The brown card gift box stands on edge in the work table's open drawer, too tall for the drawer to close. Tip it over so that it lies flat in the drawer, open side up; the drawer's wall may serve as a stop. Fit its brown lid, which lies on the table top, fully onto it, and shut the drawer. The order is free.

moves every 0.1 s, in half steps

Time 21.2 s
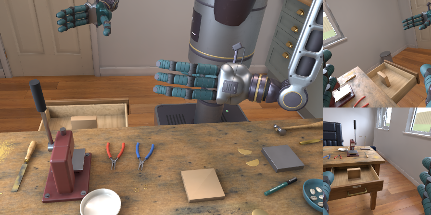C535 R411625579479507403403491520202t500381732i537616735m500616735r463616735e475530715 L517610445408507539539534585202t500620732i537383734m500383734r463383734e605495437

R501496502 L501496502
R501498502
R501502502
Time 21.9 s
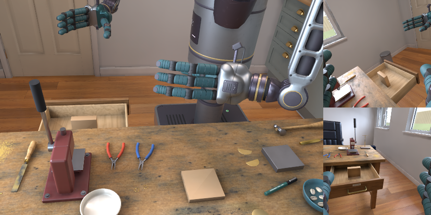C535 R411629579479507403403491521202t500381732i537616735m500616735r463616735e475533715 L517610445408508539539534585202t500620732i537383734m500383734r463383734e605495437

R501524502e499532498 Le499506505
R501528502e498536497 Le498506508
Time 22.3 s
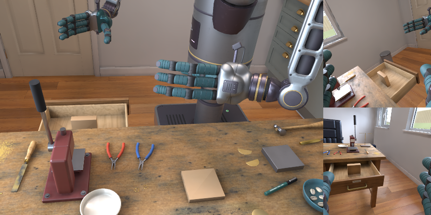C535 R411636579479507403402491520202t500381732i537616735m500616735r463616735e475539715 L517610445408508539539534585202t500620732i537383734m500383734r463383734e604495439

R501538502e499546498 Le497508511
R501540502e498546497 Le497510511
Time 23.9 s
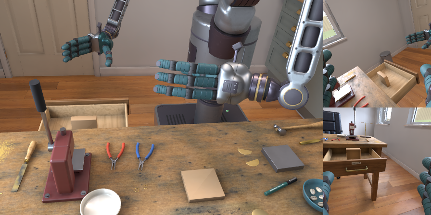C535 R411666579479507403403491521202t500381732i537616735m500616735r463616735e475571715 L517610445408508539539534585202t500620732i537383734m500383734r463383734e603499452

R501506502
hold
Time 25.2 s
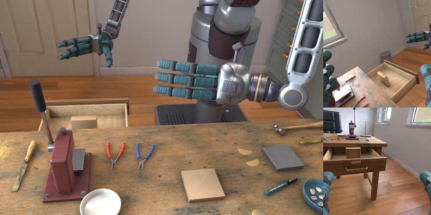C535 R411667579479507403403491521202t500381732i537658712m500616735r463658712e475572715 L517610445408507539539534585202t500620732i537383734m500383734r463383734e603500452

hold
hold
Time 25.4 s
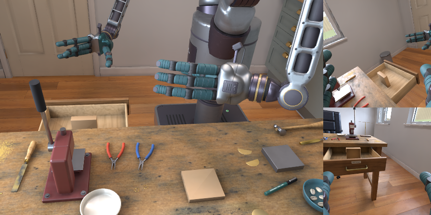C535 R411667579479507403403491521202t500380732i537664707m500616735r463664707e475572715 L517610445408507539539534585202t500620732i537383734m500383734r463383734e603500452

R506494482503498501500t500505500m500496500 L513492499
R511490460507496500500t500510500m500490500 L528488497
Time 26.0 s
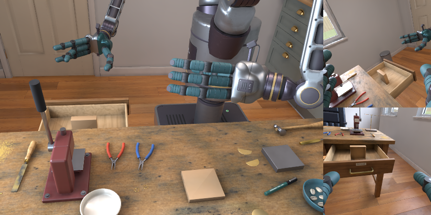C535 R415665561485518403402489514175t500395732i537664707m500599735r463664707e469564706 L528607443408508539539534585202t500620732i537383734m500383734r463383734e607498454

R525476391523490500500t500506500m500488500 L578472483
R525476391523490500500t500507500m500489500e467432408 L579472484
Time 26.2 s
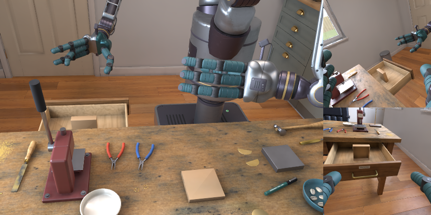C535 R417663549488526404401489509165t500399732i537664707m500592735r463664707e466558699 L536605441408508539539534585202t500620732i537383734m500383734r463383734e609497455

R525476391523490500500t500508500m500488500e470432401 L578472483
R525474391523490500500t500508499m500490500e475430393 L579474484
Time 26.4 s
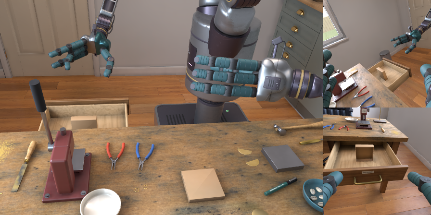C535 R420661538492534406401489505153t500404733i537664707m500585735r463664707e462551689 L544602439408509539539534585202t500620732i537383734m500383734r463383734e611496457

R523472392523490500500t500508499m500495500 L580472482
R525476391523490500500t500508500m500497500 L581474483
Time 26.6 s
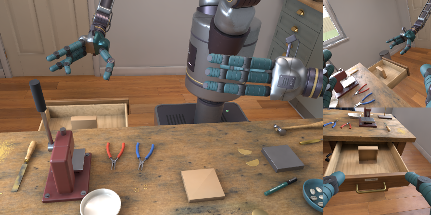C535 R423659527496541409401490500143t500409732i537664707m500580735r463664707e460544677 L553600437408509539539534585202t500620732i537383734m500383734r463383734e614496457

R525476391524490502500t500509500e494432368 L581474483
R525476391524490502500t500499500m500496500e501442371 L579472484
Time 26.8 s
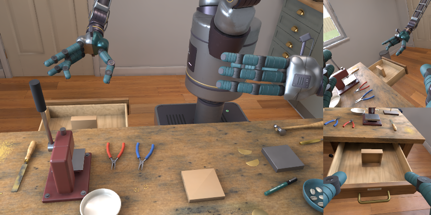C535 R425658515500548412401490495137t500413732i537664707m500579735r463664707e459537664 L561597434408509539539534585202t500620732i537383734m500383734r463383734e616496458

R523482392522492501500t500507501i500497503m500484500r500497503e506454372 L579474484
R523492395520492502500t500503500i500500499m500501500r500500499e510470374 L575474485
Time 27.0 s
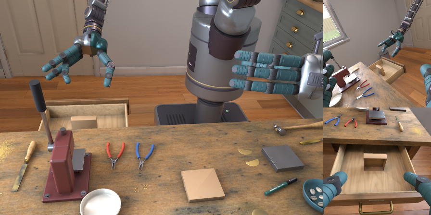C535 R428656504503555416401491491132t500413732i537663707m500573735r463663707e460531650 L569595433408508539539534585202t500620732i537383734m500383734r463383734e619497458

R518518410515494502500t500505500i500501499m500505500r500501499e506502391 L566478486
R512536427508498502500t500503499e503526412 L554480488
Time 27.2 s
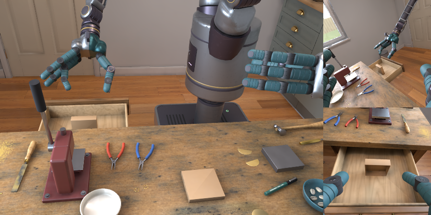C535 R430658494506560420401492487130t500417732i537663707m500576735r463663707e461530638 L576593431408508539540534585202t500620732i537383734m500383734r463383734e621498458

R505544455504502502500e496540444 L539484495
R505536474501502502500e493540474 L527488498
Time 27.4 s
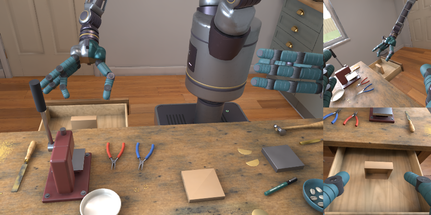C535 R430663488506561421401492486130t500419732i537665706m500578735r463665706e461533630 L581591430408508539540534585202t500620732i537383734m500383734r463383734e623499459

R500518493 L516492500499500503500
R501504502
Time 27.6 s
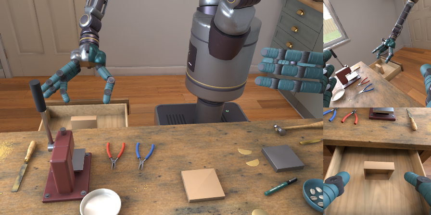C535 R430666486506562421401492486130t500419732i537665706m500578735r463664706e460536629 L582591429408508539539534585202t500620732i537383734m500383734r463383734e623499458

hold
hold
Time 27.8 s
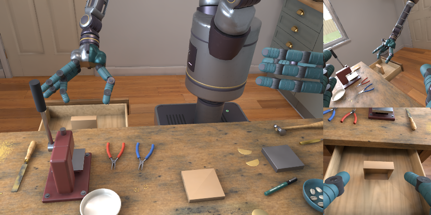C535 R430666486505561421401491487130t500419732i537665706m500578735r463665706e460536630 L583591429408508539539534585202t500620732i537383734m500383734r463383734e624499458

L501496502
hold
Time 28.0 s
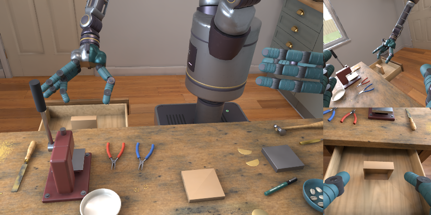C535 R430666486505561421401491487130t500419732i537665706m500578735r463665706e460536630 L583591429408507539539534585202t500620732i537383734m500383734r463383734e624499458

R502496503 L502494503
R503494505 L503492505
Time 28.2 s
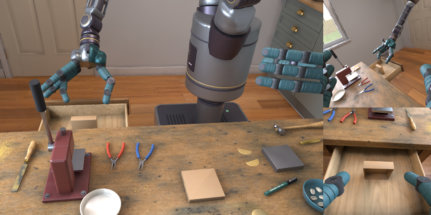C535 R430666486505561421401491487130t500419732i537665706m500578735r463665706e460536630 L582590429408507539539534585202t500620732i537383734m500383734r463383734e624499458

hold
R500494504
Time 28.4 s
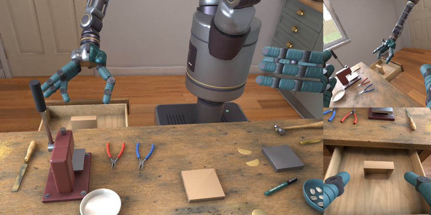C535 R430665487505561421401491487130t500419732i537665706m500578735r463665706e460536631 L583590429408507539539534585202t500620732i537383734m500383734r463383734e624499458

hold
hold
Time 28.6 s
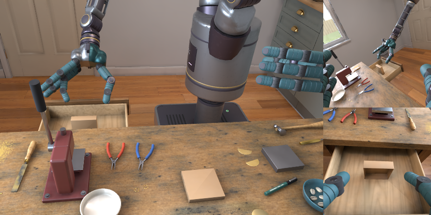C535 R430665487505561421401491487130t500419732i537665706m500578735r463665706e460536631 L583590429408507539539534585202t500620732i537383734m500383734r463383734e624499458

R499510491t500505500m500496500 L501496502
R497524480498500501500t500506500m500495500
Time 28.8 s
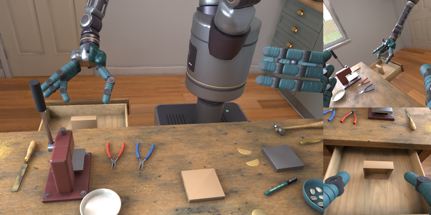C535 R430666486505561421401491487129t500420732i537665706m500577735r463665706e460537630 L583590430408507539539534585202t500620732i537383734m500383734r463383734e624499458

R496540467497500499500m500495500
R493544462496500500500m500495500
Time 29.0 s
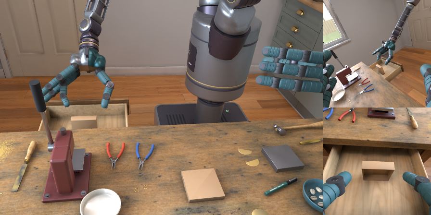C535 R430670483506561421401492487121t500424732i537665706m500574735r463665706e460542627 L583590429408507539539534585202t500620732i537383734m500383734r463383734e624499458

R497544460m500495500
R499538463t500501500m500495500
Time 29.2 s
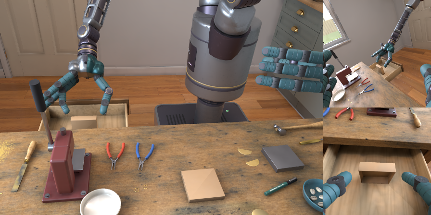C535 R429676478507560420401492485118t500425732i537665706m500571735r463665706e459548623 L582590429408507539539534585202t500620732i537383734m500383734r463383734e624499458

R501528467t500503500m500495500
R501520474t500505500m500495500
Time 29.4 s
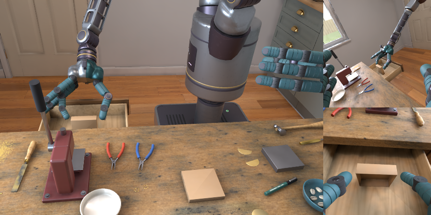C535 R429680475507560420401492485114t500425732i537665706m500568735r463665706e460552619 L582590429408507539539534585202t500620732i537383734m500383734r463383734e623499458

R501508486t500505500m500495500
Rt500505500m500495500
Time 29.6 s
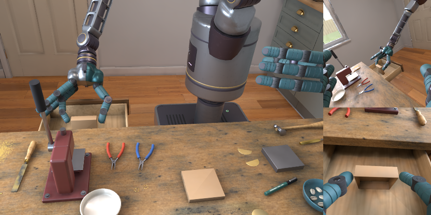C535 R429681473506560420401492486108t500429732i537665706m500565735r463665706e460554617 L582590429408507539539534585202t500620732i537383734m500383734r463383734e624499458

Rt500505500m500495500
Rt500505500m500495500
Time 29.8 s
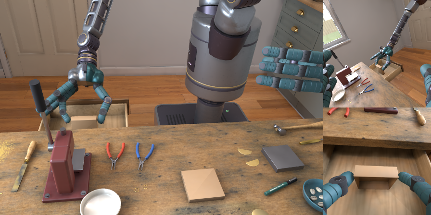C535 R429681473506560420401491487102t500431732i537665706m500562735r463665706e460554618 L583590429408507539539534585202t500620732i537383734m500383734r463383734e624499458

Rt500505500m500495500
Rt500505500m500495500
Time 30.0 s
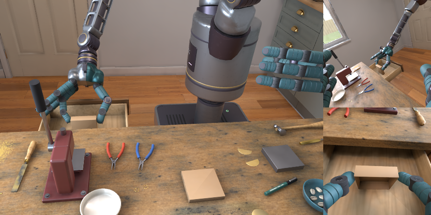C535 R429681473505560420401491487097t500434732i537665706m500560735r463665706e460554618 L583590429408507539539534585202t500620732i537383734m500383734r463383734e624499458

Rt500501500i500499501m500498500r500499501
Rt500503500i500495504m500494499r500495504
Rt500504500i500490508m500493499r500490508
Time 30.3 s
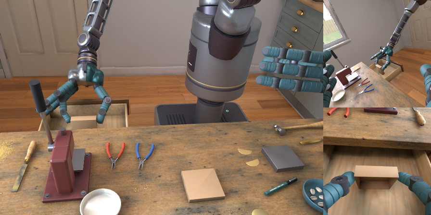C535 R429681473505560420401491487097t500434732i537663708m500559735r463663708e460554618 L583590429408507539539534585202t500620732i537383734m500383734r463383734e624499458

Rt500505500i500490508m500492499r500490508
Ri500490508r500490508
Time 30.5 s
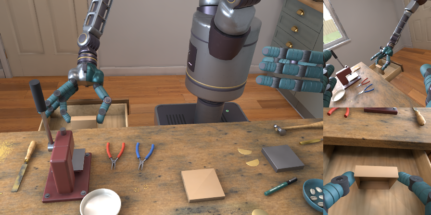C535 R429681473505560420401491487096t500434732i537656714m500559734r463656714e460554618 L583590429408507539539534585202t500620732i537383734m500383734r463383734e624499458

Ri500490507r500490507
R503496501i500489507r500489507
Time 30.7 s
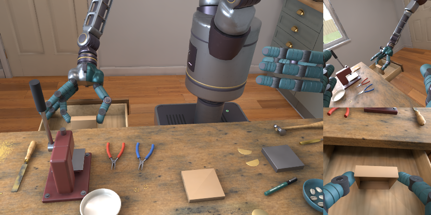C535 R429681473505560420401491487096t500435732i537649718m500559734r463649718e460554618 L583590429408507539539534585202t500620732i537383734m500383734r463383734e624499458

Ri500489507r500489507
Ri500489507r500489507
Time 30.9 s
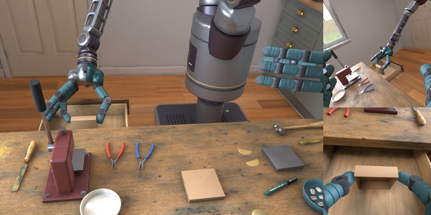C535 R429681473505560420401491487096t500435732i537642723m500559734r463642723e460554618 L583590429408507539539534585202t500620732i537383734m500383734r463383734e624499458

Ri500490506r500490506
R501496502
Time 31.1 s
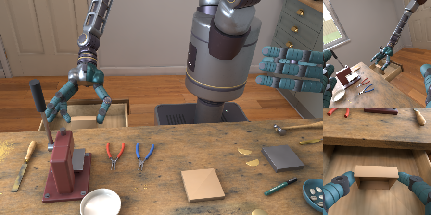C535 R429681473505560420401491487096t500435732i537636727m500559734r463636727e460554618 L583590429408507539539534585202t500620732i537383734m500383734r463383734e624499458

hold
R502492499503500501500
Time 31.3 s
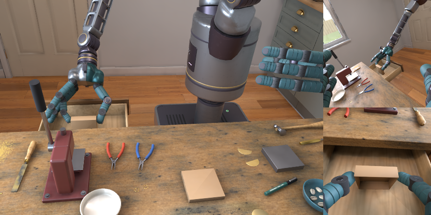C535 R429681473505560420401491487096t500435732i537633728m500559734r463633728e460554618 L583590429408507539539534585202t500620732i537383734m500383734r463383734e624499458

R501486495505500501500
R505480490515500502500
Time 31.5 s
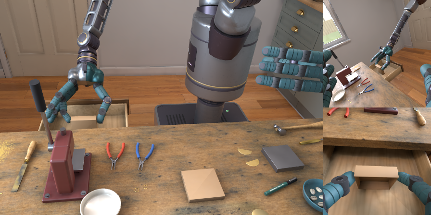C535 R429680472505561421401491487096t500435732i537633728m500559734r463633728e461552616 L583590429408507539539534585202t500620732i537383734m500383734r463383734e624499458

R509480492528500504500
R516478495535500504500e573400378
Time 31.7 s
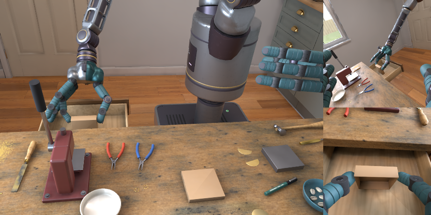C535 R430679471505567426401492486096t500435732i537633728m500559734r463633728e465544607 L582590429408507539539534585202t500620732i537383734m500383734r463383734e624499458

R517482508539502507500e583406379
R517490525542502507500e599414374
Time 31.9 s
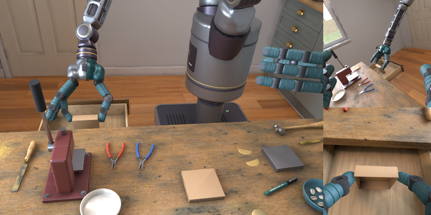C535 R431678472504576435401493485096t500435732i537633728m500559734r463633729e472534597 L582590429408507539539534585202t500620732i537383734m500383734r463383734e623499458

R520490532542502507500
R520494532542502507500
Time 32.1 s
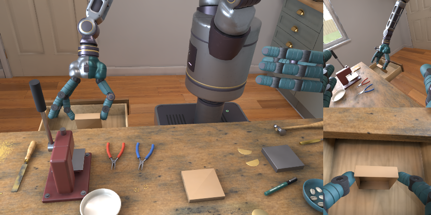C535 R433678476502584446401493485096t500435732i537633728m500559734r463633729e481526586 L582590429408507539539534585202t500620732i537383734m500383734r463383734e623499459

R519498528545502508500
R517500520542502507500
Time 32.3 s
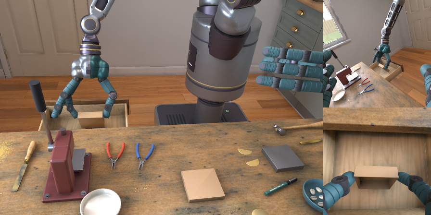C535 R435679479501591458401494485096t500435732i537633729m500559734r463633729e492523575 L583590429408507539539534585202t500620732i537383734m500383734r463383734e624499459

R512504509535500507500
R509512495526500505500
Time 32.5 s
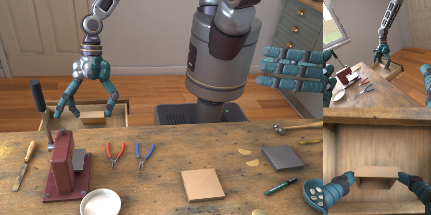C535 R436679481499595469401494485095t500435732i537633729m500559734r463633729e500524566 L583590429408507539539534585202t500620732i537383734m500383734r463383734e623499459

R509518476515498502500 L500496504
R508524463507496500500
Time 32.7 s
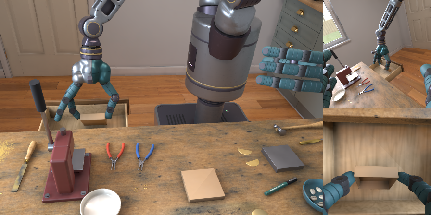C535 R437681478499597475401495484095t500435732i537633729m500559734r463633729e504529560 L582590429408507539539534585202t500620732i537383734m500383734r463383734e623498459

R506530459502496499500
R506534459501498497500
